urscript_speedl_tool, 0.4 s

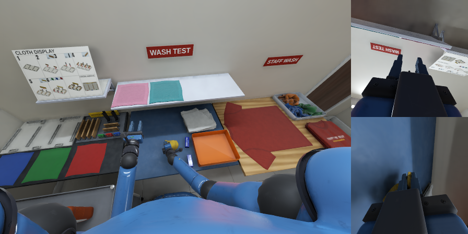R -82 912 430, -30 57 77, -20 -82 53, 12. L -233 577 400, -6 5 100, -100 2 -6, 38. Base. Head -6 52. Camera 1761, 0 79 62, 100 0 0

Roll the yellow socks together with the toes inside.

speedl(in_tool([0.005, -0.030, 0.011, 0.00, 0.00, 0.00]), a=5) # right
rq_move(234) # right
speedl(in_tool([-0.013, 0.000, 0.007, 0.02, 0.00, -0.18]), a=5) # left
rq_move(148) # left
set_base([0.000, 0.000, 0.000])
set_head([0.00, 0.00])
